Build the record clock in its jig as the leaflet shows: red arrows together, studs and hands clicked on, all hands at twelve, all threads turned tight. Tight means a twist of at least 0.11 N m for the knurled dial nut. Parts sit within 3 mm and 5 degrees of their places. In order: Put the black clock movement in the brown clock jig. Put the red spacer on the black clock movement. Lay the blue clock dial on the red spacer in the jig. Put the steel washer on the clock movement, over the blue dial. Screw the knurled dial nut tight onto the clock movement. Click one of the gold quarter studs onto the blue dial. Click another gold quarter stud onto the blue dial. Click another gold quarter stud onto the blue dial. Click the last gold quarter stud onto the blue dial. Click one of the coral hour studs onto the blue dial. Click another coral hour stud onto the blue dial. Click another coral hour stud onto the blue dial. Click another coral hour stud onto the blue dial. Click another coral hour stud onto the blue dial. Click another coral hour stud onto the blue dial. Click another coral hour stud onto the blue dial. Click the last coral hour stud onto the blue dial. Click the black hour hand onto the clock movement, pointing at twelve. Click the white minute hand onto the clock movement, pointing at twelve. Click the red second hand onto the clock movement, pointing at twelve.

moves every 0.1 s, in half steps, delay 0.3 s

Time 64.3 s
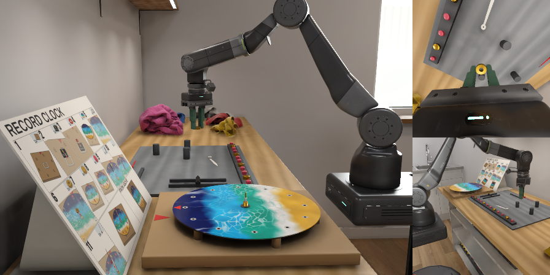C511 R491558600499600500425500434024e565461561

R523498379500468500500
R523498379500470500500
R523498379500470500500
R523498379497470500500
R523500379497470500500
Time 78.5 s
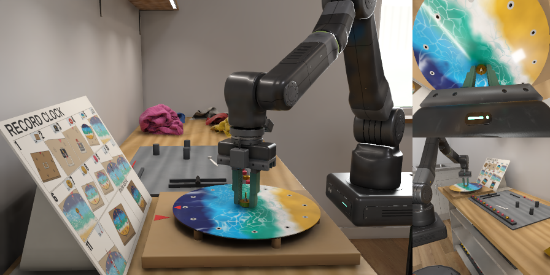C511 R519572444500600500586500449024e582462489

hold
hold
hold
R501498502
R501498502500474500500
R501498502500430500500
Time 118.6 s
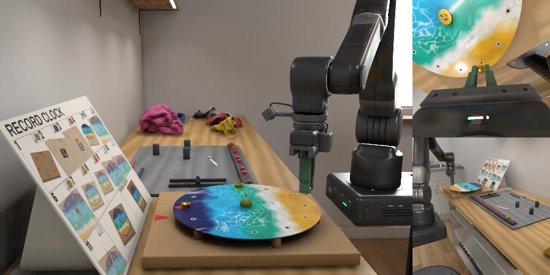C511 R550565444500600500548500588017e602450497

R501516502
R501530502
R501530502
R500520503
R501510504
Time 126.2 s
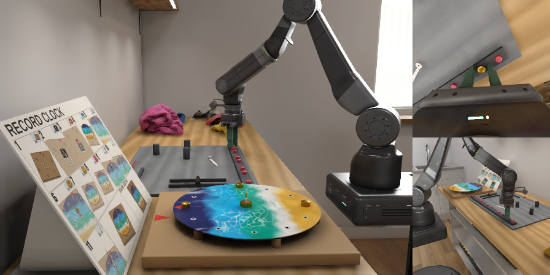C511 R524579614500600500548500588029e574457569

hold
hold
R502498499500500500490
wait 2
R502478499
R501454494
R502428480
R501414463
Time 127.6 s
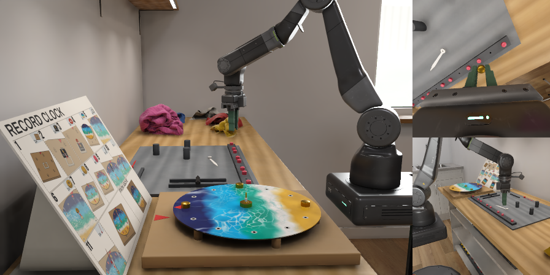C511 R523559600500600500548500588017e587448557

R499500378
R497500376
R499500375
R499500375
R497500376
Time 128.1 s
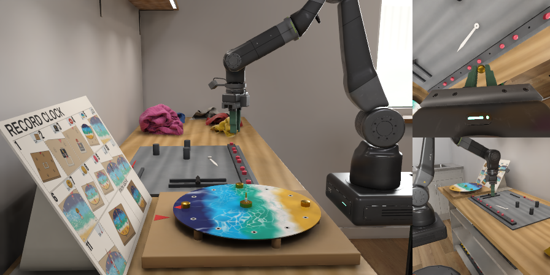C511 R523557570500600500548500588017e593444545

R497500376
R499500378
R499500378
R497502376
R497502376
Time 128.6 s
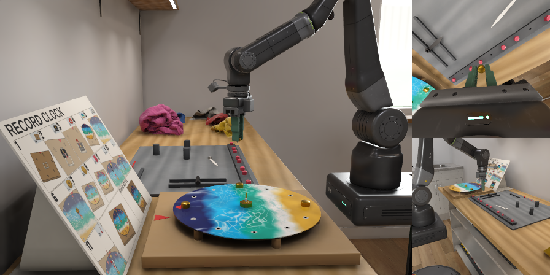C511 R522557535500600500548500588017e596443534

R497500376
R496500377
R496500377
R499500378
R497500376
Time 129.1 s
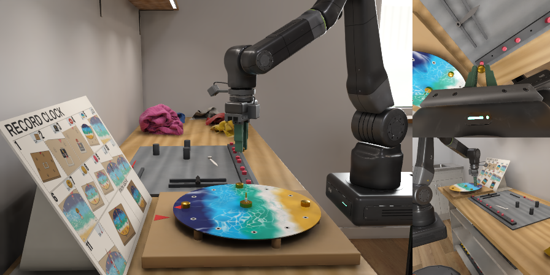C511 R522557501500600500548500588017e595445523

R496500377
R497500379
R497500379
R499500378
R499500378
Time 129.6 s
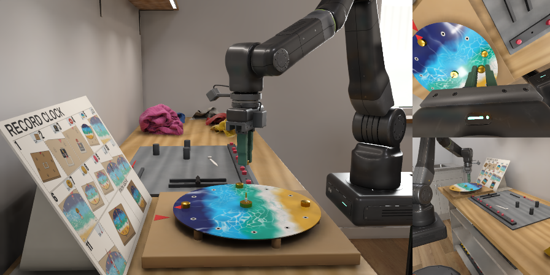C511 R521557467500600500548500588017e590450508

R497500379
R497498382
R499500388
R499510403
R499520423
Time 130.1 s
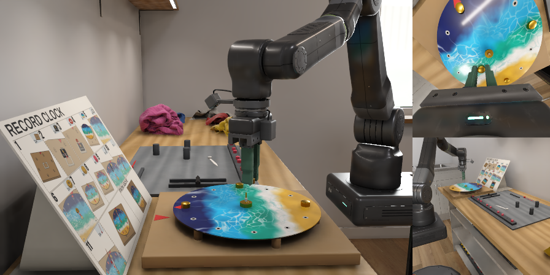C511 R520557433500600500548500588017e586461489

R500530459
R500534487
R503520500
R503506503
hold
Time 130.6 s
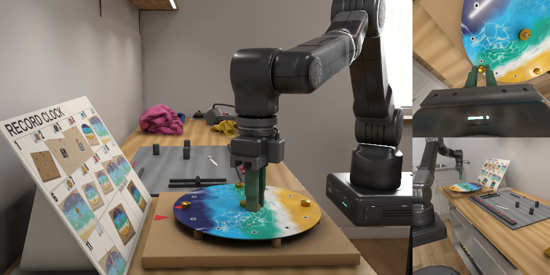C511 R519564412500600500548500588017e582474474

hold
hold
hold
R504498505
hold
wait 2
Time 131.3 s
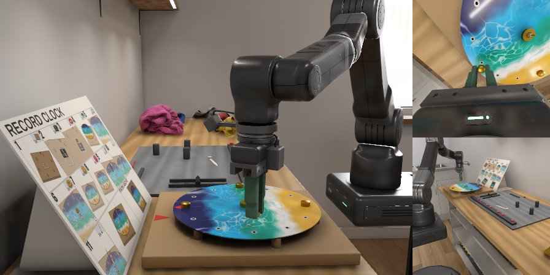C511 R519565412500600500548500588017e582474474

R500508503
R500520503
R501524502
R501522502
R501516502
R501510502
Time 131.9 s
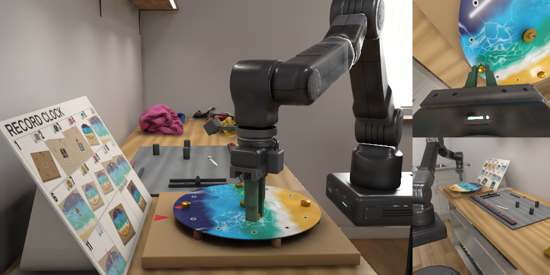C511 R519567413500600500548500588017e581475473

hold
hold
hold
R503504503
R503510503
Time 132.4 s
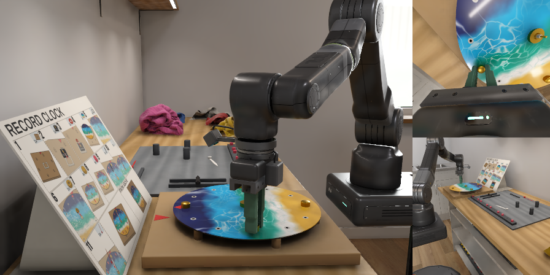C511 R519572413500600500548500588017e581476472

R501514502
R501518502
hold
hold
R501506502
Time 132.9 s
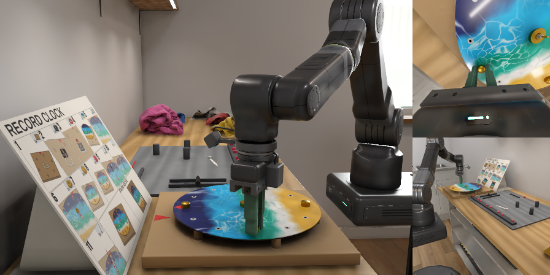C511 R519572413500600499548501588017e581477472

R501500502502500499513
R501498502
hold
hold
hold
R503496503
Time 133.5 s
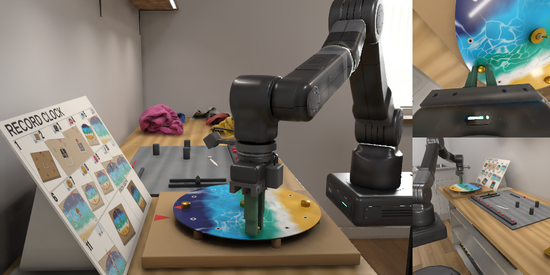C511 R519573413500600500548500588017e580477472

hold
hold
hold
R501478502
R502458509498500501496
R505442532
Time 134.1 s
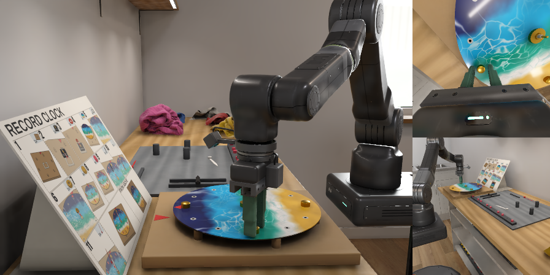C511 R519572413500600500548500588030e581477472

R508438561
R509458591
R511484612
R512496619
R510498621
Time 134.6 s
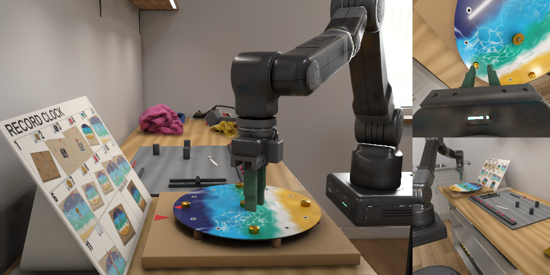C511 R520560422500600499548501588026e585466483

R511498622
R513498621
R513498621
R511500622
R511498622
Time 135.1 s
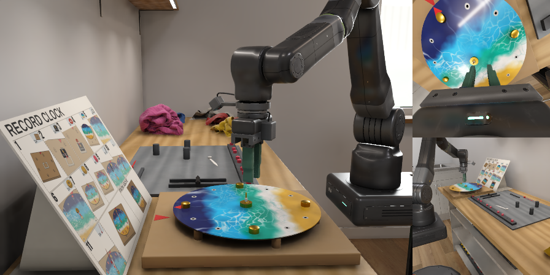C511 R522560452500600499548501588026e589455498

R512498619
R510502611
R510510598
R507530572
R505550547
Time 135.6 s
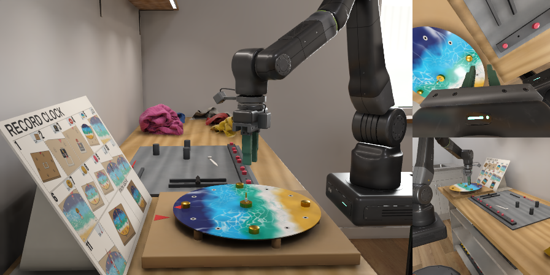C511 R525560485500600499548501588026e594447515

R502552524
R502542509
R501522502
hold
hold
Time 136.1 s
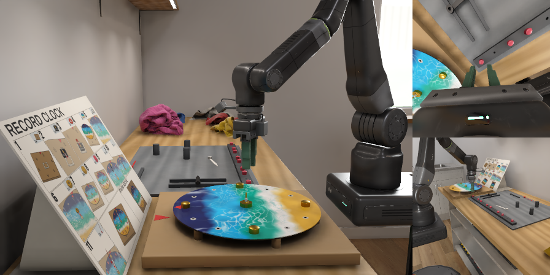C511 R527569502500600499548501588026e592447520

hold
hold
hold
R500500500
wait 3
R503514500
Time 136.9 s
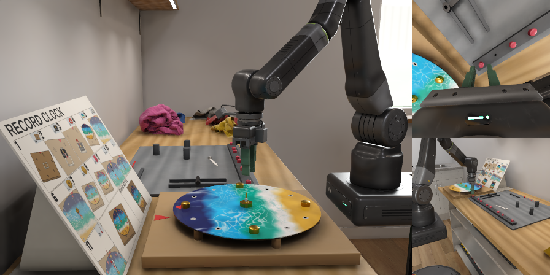C511 R526572502500600499548501588026e590448519

R504528499
R503530500
R501522502
R501512502
hold
hold
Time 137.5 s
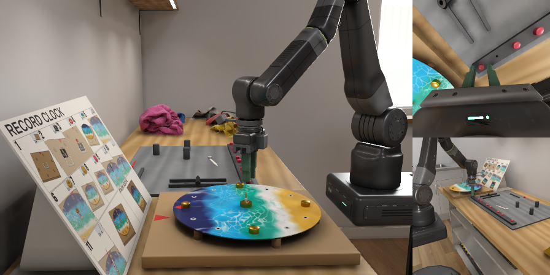C511 R527577502500600500548500588026e587449517

R501498502500500500482
hold
hold
hold
hold
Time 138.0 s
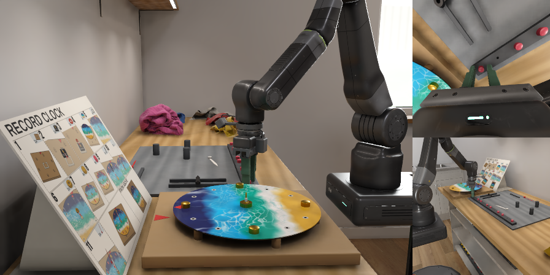C511 R527579502500600500548500588025e586450516

hold
R502480499
R500458497500500500490
R490434488
R475420472
R456434446
R438460424
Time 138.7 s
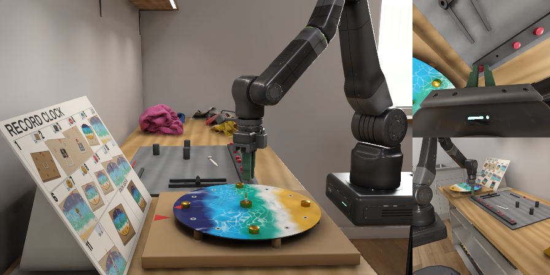C511 R526574502500600500548500588013e588448518

R427484413
R423496408
R424500410
R427500410
R433500418
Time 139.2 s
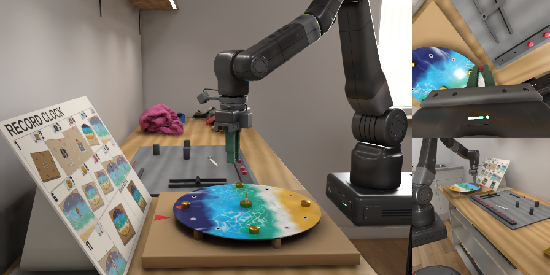C511 R511560483500600500548500588012e582454509

R442506429
R465518457
R489528486
R500520500
hold
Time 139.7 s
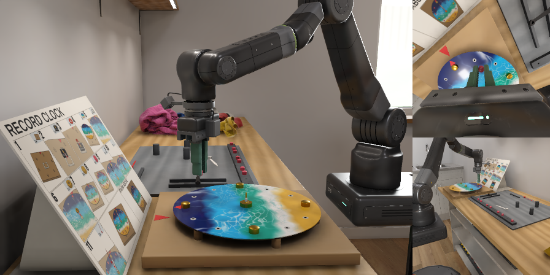C511 R492562460501600500548500588012e569467496

hold
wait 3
R501498504
hold
R503496503
hold
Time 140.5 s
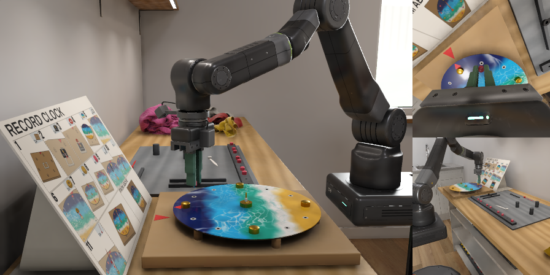C511 R491565459500600500548500588012e568468495

hold
R501516502
R501530502
R501528502
R503518503
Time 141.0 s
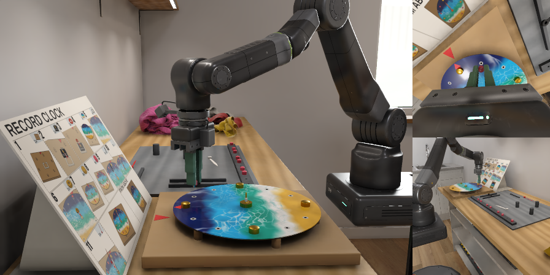C511 R491566459500600500548500588012e568468496

R503508503
hold
hold
R503504500
R503512500
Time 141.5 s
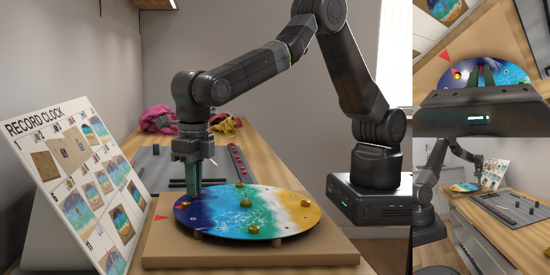C511 R491571459500600500548500588012e566470494

R501514502
R501518502
R501520502
R501516502
R501508502
R501502502502500499513
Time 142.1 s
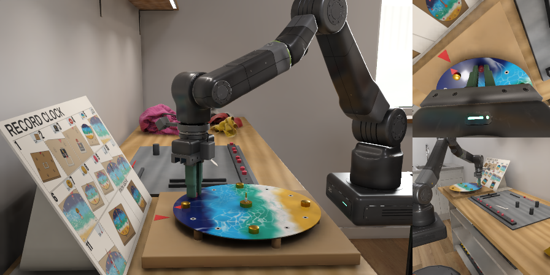C511 R491572459500600499548501588012e566471494

R503500503
hold
hold
R501498502
hold
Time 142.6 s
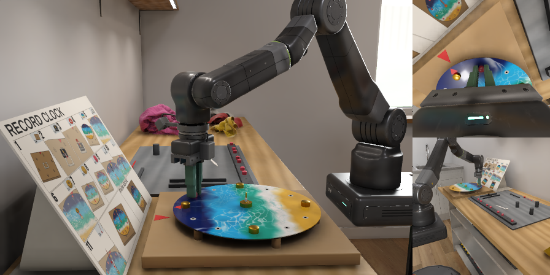C511 R491572459500600500548500588012e566471494

hold
hold
R504480505
R509466514
R524472542
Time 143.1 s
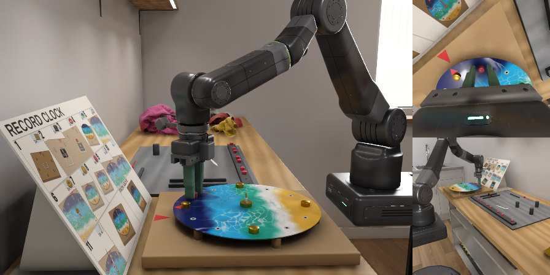C511 R491572459500600500548500588025e566471494

R541488573
R550494593
R553496601
R556498604
R558500603
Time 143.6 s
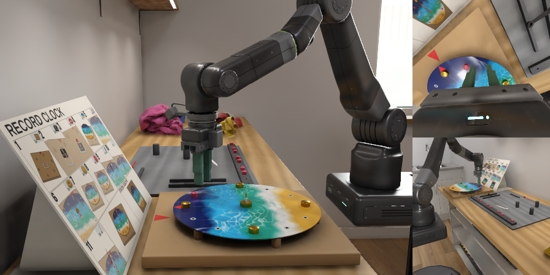C511 R498567471500600500548500588025e571464500

R558498603500500500500
R556498604
R557498606
R556498601
R552502592
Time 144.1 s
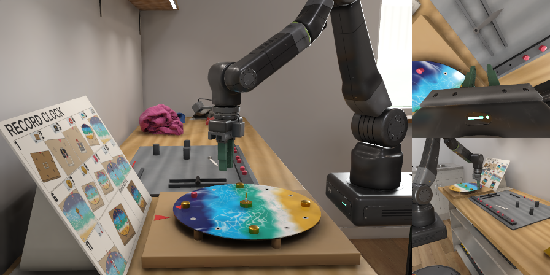C511 R513567499500600499548501588025e582452515

R544508580
R526518548
R509528518
R503522503
hold
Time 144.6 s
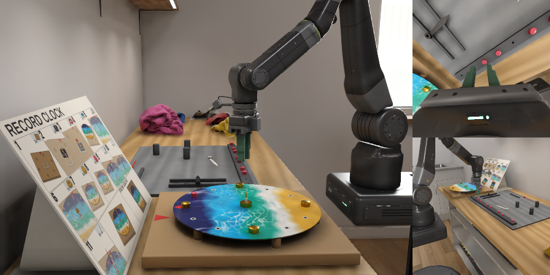C511 R526569524500600499548501588025e592445528

hold
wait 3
R500500500
R499500498
hold
hold
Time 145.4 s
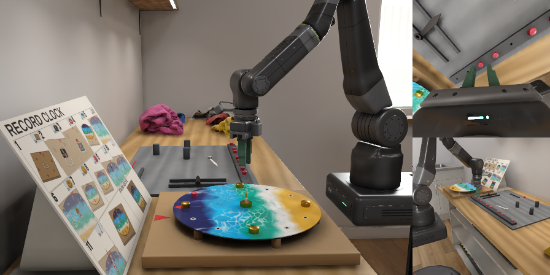C511 R526572525500600500548500588025e590446528

hold
R503514500
R503528500
R503530500
R503522500
R500510500
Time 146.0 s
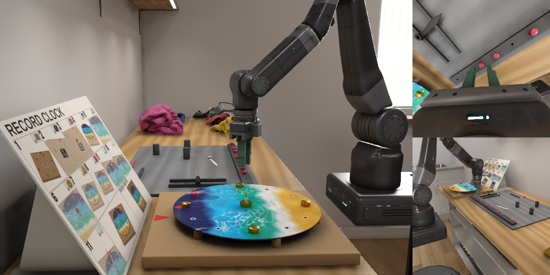C511 R526574525500600500548500588025e588447527

hold
R503500500
R503500500500500500483
hold
hold
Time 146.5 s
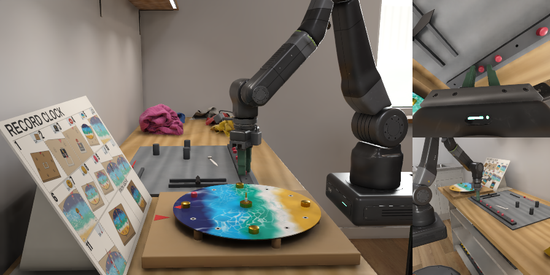C511 R526579524500600500548500588025e585448526

hold
hold
hold
hold
R501498502500500500490
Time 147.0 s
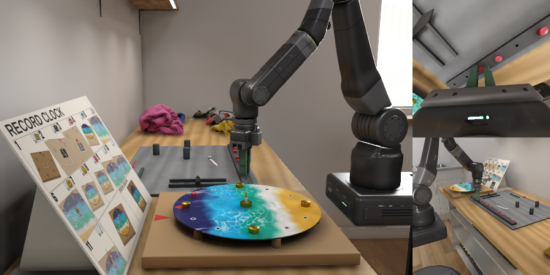C511 R526579524500600500548500588012e585448526

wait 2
R502478499
R499456496
R492432481
R484420461
R470436429
R458464403
R452486390
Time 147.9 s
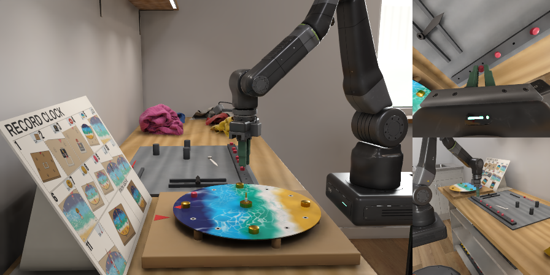C511 R525570523500600500548500588012e590446527

R451496388
R452498387
R453500388
R455502397
R461506411
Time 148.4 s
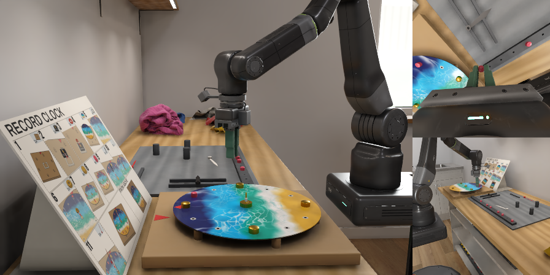C511 R514560497501600501548499588012e587449518

R476518445
R491530479
R500520497
hold
R503498503
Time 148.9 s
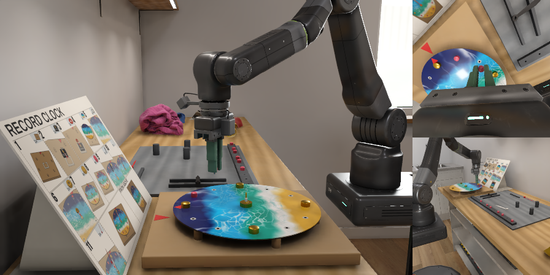C511 R503563471501600501548499588012e577458504

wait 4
R503498503
hold
hold
hold
R503514503
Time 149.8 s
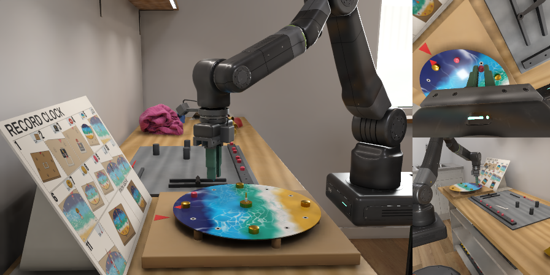C511 R503565471500600500548500588012e576459503

R504528502
R503528500
R503518500
hold
R501500502
hold
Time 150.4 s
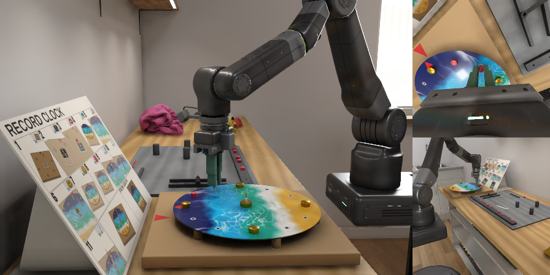C511 R503570471500600500548500588012e574461502

hold
R501504502
R501510502
R501514502
R501518502
R501518502
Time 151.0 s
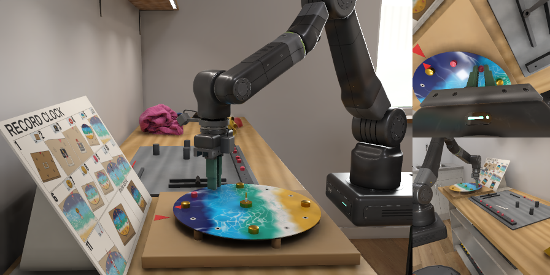C511 R503572471500600500548500588012e573462501

hold
R501508502
R501500502500500500513
R501498502
hold
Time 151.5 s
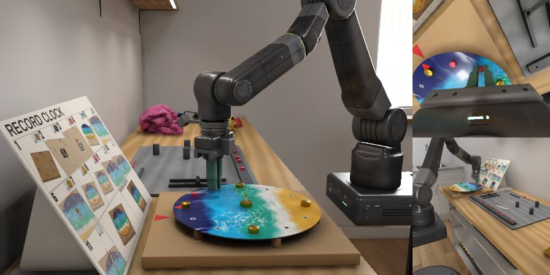C511 R503572471500600500548500588012e573462501

hold
hold
hold
hold
hold
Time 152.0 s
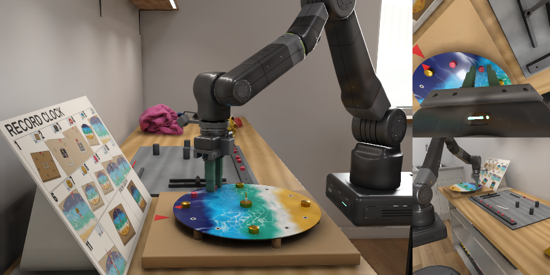C511 R503573471500600500548500588025e573462501

R503480503
R504466512
R516472541
R527488571
R533494592
R538496603
R540498607
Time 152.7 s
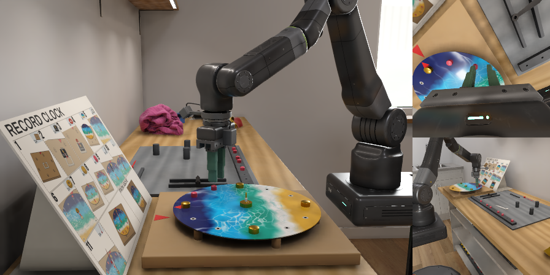C511 R505568477500600500548500588025e576458504

R539498605
R539498605
R539498605
R539500605
R538500603
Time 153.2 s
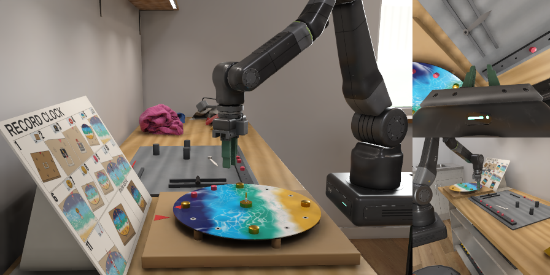C511 R515567505500600499548501588025e584450518

R534502593
R529508577
R518520547
R507528518
R501520502
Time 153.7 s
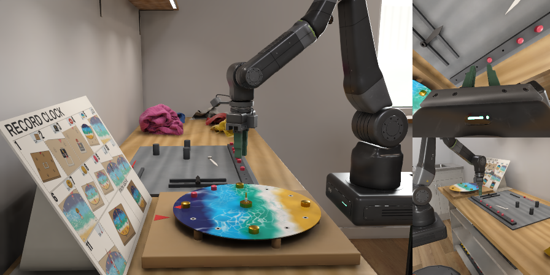C511 R525568532500600499548501588025e591445531

hold
hold
hold
hold
hold
R502500499
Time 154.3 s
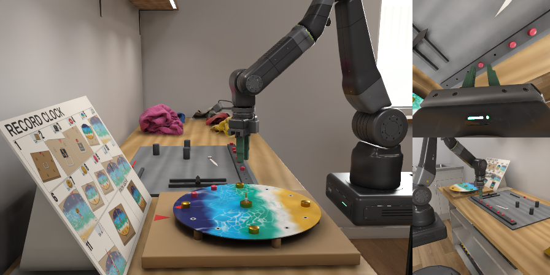C511 R526572536500600500548500588025e589446532

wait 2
R500498500
hold
R502502499
R502514499
R502526499
R502528499
R503524500
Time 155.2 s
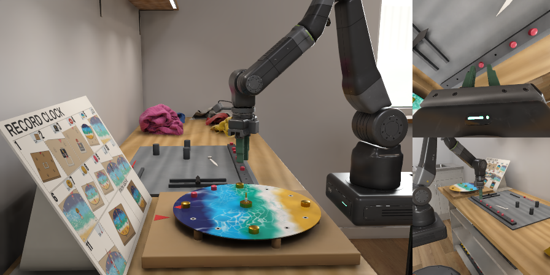C511 R526573536500600500548500588025e589446532

R501512502
hold
hold
R503500500500500500483
hold
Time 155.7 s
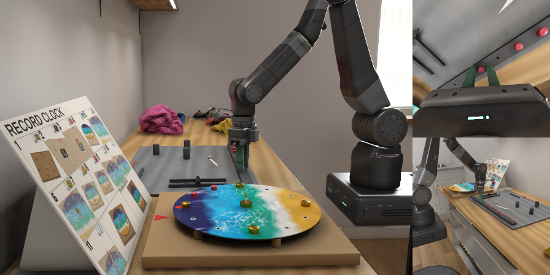C511 R526579536500600500548500588025e584448531

hold
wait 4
R502498499500500500490
hold
hold
hold
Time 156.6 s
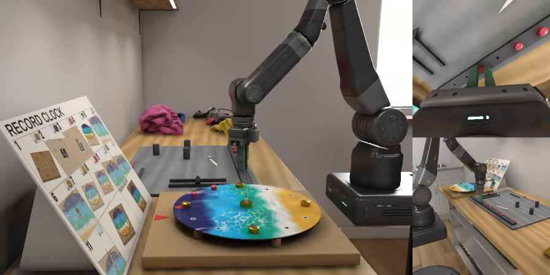C511 R526579536500600500548500588013e584448531

R501480502
R502458499
R503436485
R505426465
R511436434
R514456406
